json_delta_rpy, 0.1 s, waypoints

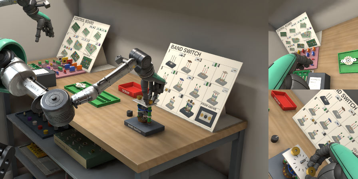R 318 -672 973, 0 1 -100, 99 -15 0, 16, tips 16 31 124, 24 61 124, 6 63 125, -10 42 56, -22 42 50. L 506 -67 1127, 0 0 -100, -100 0 0, 96, tips 15 12 123, 21 -106 124, 4 -106 125, -13 -107 122, -28 -104 102. Base. Camera -989 -1151 1525, 87 36 -34, 39 -92 1

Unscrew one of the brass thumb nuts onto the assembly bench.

{"right": {"position": {"x": 1.8, "y": 0.8, "z": 0.0}, "rotation": {"roll": -0.5, "pitch": 0.4, "yaw": -29.8}, "grip": 0.19, "thumb": {"thumb_x": 0.7, "thumb_y": 0.1, "thumb_z": -0.2}, "index": {"index_x": 0.0, "index_y": 2.5, "index_z": 0.0}, "middle": {"middle_x": 0.0, "middle_y": 2.1, "middle_z": 0.1}, "ring": {"ring_x": -0.2, "ring_y": -0.6, "ring_z": -0.1}, "little": {"little_x": 0.5, "little_y": -0.4, "little_z": 0.8}}, "left": {"position": {"x": -0.2, "y": 0.5, "z": 0.4}}, "base": {"forward": -0.3, "left": 0.8, "turn_left": 0.0}}
